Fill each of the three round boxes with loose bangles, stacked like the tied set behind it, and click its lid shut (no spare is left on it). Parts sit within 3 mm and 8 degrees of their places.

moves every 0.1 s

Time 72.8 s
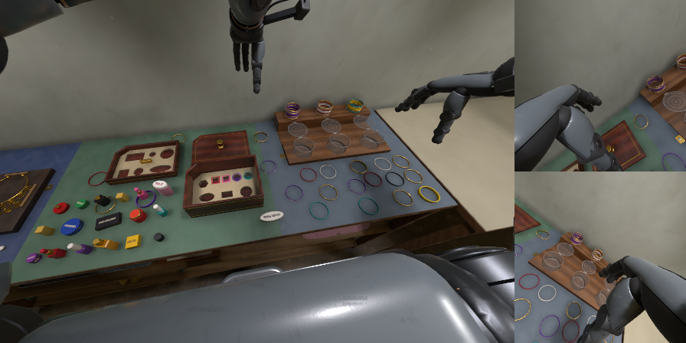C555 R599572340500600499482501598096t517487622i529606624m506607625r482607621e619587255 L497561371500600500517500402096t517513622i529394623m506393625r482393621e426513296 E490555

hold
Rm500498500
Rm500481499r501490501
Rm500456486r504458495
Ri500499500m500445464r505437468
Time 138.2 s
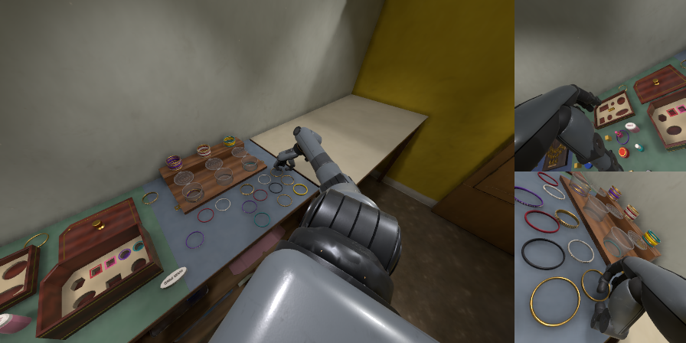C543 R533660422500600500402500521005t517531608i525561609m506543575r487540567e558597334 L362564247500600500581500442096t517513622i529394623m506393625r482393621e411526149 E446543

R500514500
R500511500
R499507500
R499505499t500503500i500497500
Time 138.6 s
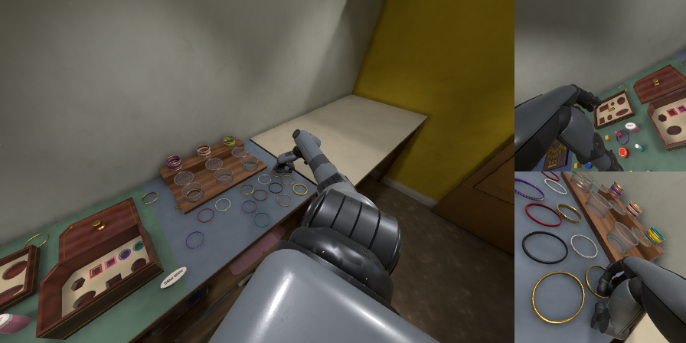C543 R533663422500600500402500521004t517531607i525561609m506543575r487540567e556598335 L362564247500600500581500442096t517513622i529394623m506393625r482393621e411526149 E446543

Rt500504500i499495500
R500503500
Rt500503501i499496501
Ri499496501
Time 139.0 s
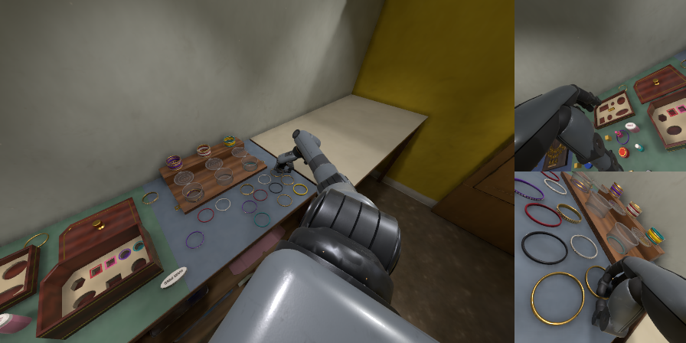C543 R533663422500600500402500521000t517536607i525555609m506543575r487540567e556598334 L362564247500600500581500442096t517513622i529394623m506393625r482393621e411526149 E446543

Rt500502500i500495500
R501502499t500503500
Rt500504500
R500502500t501500500
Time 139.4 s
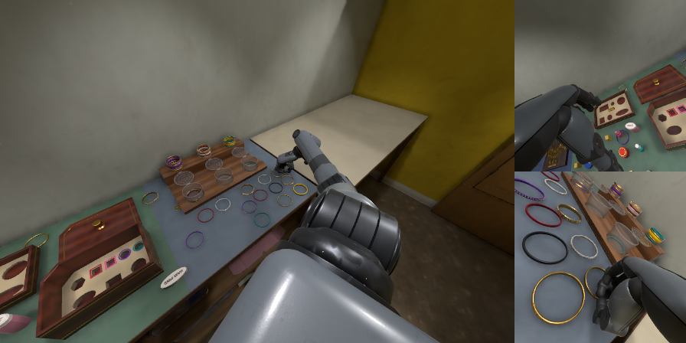C543 R533663422500600500402500521000t517538607i524552609m506543575r487540567e557598334 L362564247500600500581500442096t517513622i529394623m506393625r482393621e411526149 E446543

Rt501502499i500497498m500500498r500500498
Rt501503498i500495497m500500497r500500497
Rm500500497
Rt501504498m500500497r500500497
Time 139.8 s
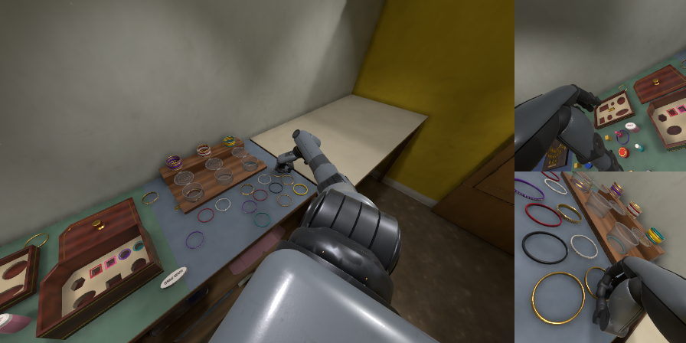C543 R533663422500600500402500521000t517537607i524551608m506544572r487540564e556598334 L362564247500600500581500442096t517513622i529394623m506393625r482393621e411526149 E446543

Rm500500497r500500497
hold
Rm500500497r500500497
hold
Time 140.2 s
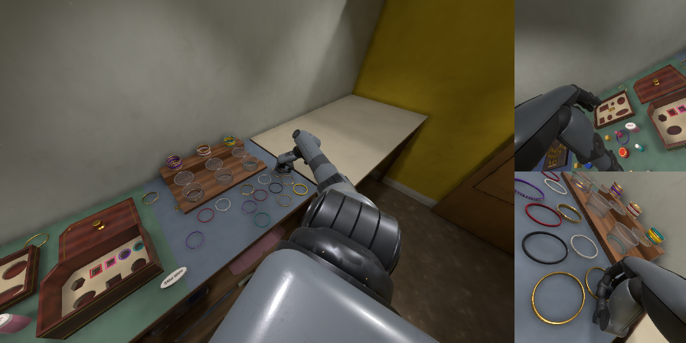C543 R533663422500600500402500521000t517537607i524551608m506544568r487540560e556598334 L362564247500600500581500442096t517513622i529394623m506393625r482393621e411526149 E446543

R500500500m500500497r500501497
R499492500
R498483500m500500497r500501498
R493473500501500497500
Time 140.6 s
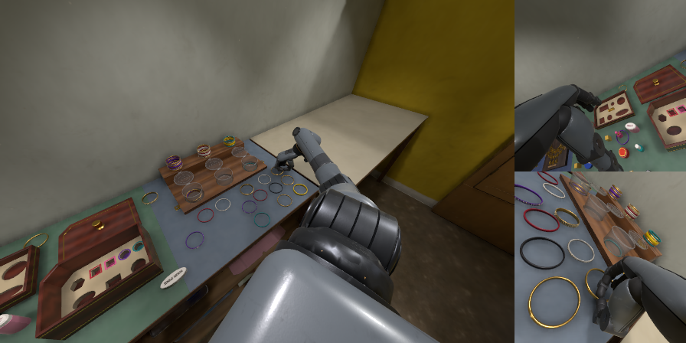C543 R532659422501600500402501521000t517537607i524551608m506544565r487541557e558598333 L362564247500600500581500442096t517513622i529394623m506393625r482393621e411526148 E446543

R487467501502501493500
R478464503502502490500m500501499r500501499
R470465505502502489500
R463470506502502488500
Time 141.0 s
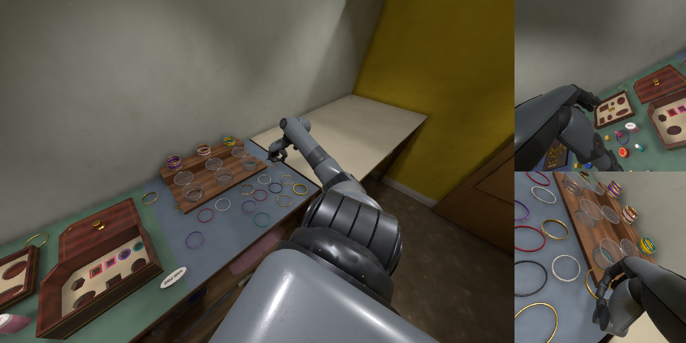C543 R522643424516599504404515524000t517537607i524551608m506545564r486542556e560596334 L362564247500600500581500442096t517513622i529394623m506393625r482393621e411526149 E446543

R459475507502503488500
R457479507502503489500
R457483508503502489500
R459490508503502490500
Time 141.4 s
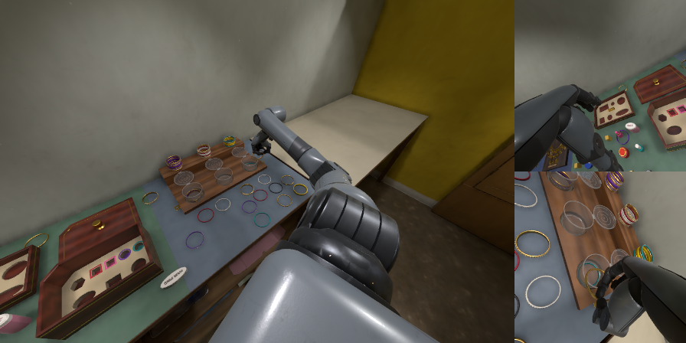C543 R504635427533594506409530528000t517537607i524551608m506545564r486542556e551592341 L362564247500600500581500442096t517513622i529394623m506393625r482393621e411526149 E446543

R463497507502502491500
R473505505501501493500
R484511503501501495500
R493509501
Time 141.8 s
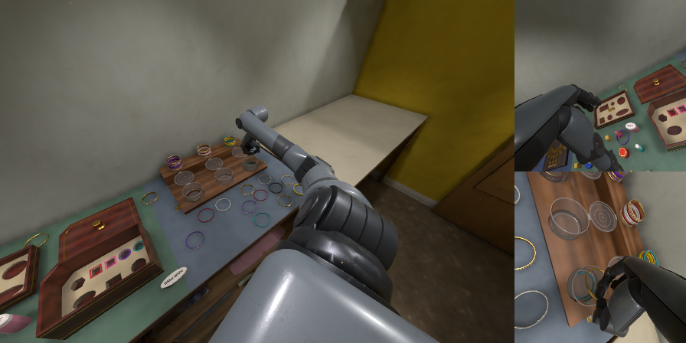C543 R494637429543590507413539531000t517537607i524551608m506545564r486542556e541590345 L362564247500600500581500442096t517513622i529394623m506393625r482393621e411526148 E446543

hold
hold
hold
R500507499500499498500
